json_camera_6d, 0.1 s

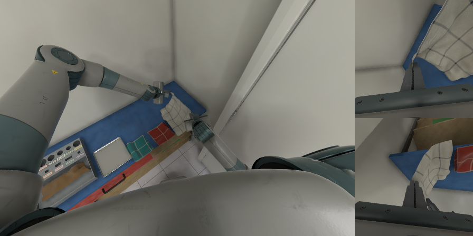R 89 -16 783, -9 -31 95, -97 24 -1, 2. L -60 -179 884, 38 -19 91, -1 98 21, 2. Base. Head -12 58. Camera 1607, 0 -53 -85
{"right": {"position": [0.089, -0.016, 0.783], "rotation": [0.224, 0.921, 0.318, -0.971, 0.240, -0.010], "gripper": 0.002}, "left": {"position": [-0.060, -0.179, 0.884], "rotation": [0.924, 0.087, -0.372, -0.009, 0.978, 0.207], "gripper": 0.002}, "base": [0.000, 0.000, 0.000], "head": [-0.210, 1.014]}

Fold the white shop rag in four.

{"right": {"position": [0.097, -0.022, 0.787], "rotation": [0.216, 0.926, 0.310, -0.975, 0.220, 0.022], "gripper": 0.000}, "left": {"position": [-0.052, -0.184, 0.887], "rotation": [0.924, 0.088, -0.372, -0.010, 0.978, 0.207], "gripper": 0.000}, "base": [0.000, 0.000, 0.000], "head": [-0.210, 1.014]}
